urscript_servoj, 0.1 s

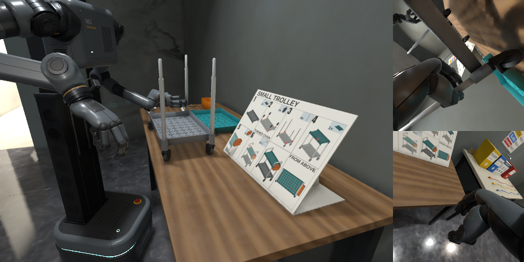R joints -43 67 10 130 31 -48 50, 396 -449 174, -1 0 -100, 97 -26 -1, 50, tips 17 13 123, 27 80 125, 6 80 125, -13 40 66. L joints -36 15 -10 104 -38 34 -48, 442 244 149, 98 18 3, -18 98 1, 10, tips 14 -36 122, 25 -62 124, 6 -62 124, -14 -43 57. Torso joints 695. Base. Camera 707 -907 413, -17 92 -35, 98 18 0
servoj([-0.7476, 1.1661, 0.1719, 2.2628, 0.5335, -0.8403, 0.8644]) # right
rq_move(122) # right
set_thumb([0.017, 0.013, 0.123]) # right
set_index([0.027, 0.080, 0.125]) # right
set_middle([0.006, 0.080, 0.125]) # right
set_ring([-0.013, 0.040, 0.066]) # right
servoj([-0.6343, 0.2584, -0.1679, 1.8236, -0.6620, 0.5900, -0.8382]) # left
rq_move(229) # left
set_thumb([0.014, -0.036, 0.122]) # left
set_index([0.025, -0.062, 0.124]) # left
set_middle([0.006, -0.062, 0.124]) # left
set_ring([-0.014, -0.043, 0.057]) # left
set_torso([0.695])
set_base([0.000, 0.000, 0.0000])

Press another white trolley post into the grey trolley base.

servoj([-0.7478, 1.1651, 0.1712, 2.2622, 0.5326, -0.8391, 0.8641]) # right
set_thumb([0.016, 0.013, 0.123]) # right
set_index([0.026, 0.080, 0.125]) # right
set_ring([-0.013, 0.041, 0.066]) # right
servoj([-0.6302, 0.2539, -0.1673, 1.8111, -0.6594, 0.5986, -0.8460]) # left
rq_move(255) # left
set_thumb([0.021, -0.068, 0.106]) # left
set_index([0.023, -0.044, 0.117]) # left
set_middle([0.006, -0.046, 0.116]) # left
set_ring([-0.013, -0.043, 0.057]) # left
set_base([0.000, 0.000, -0.0002])
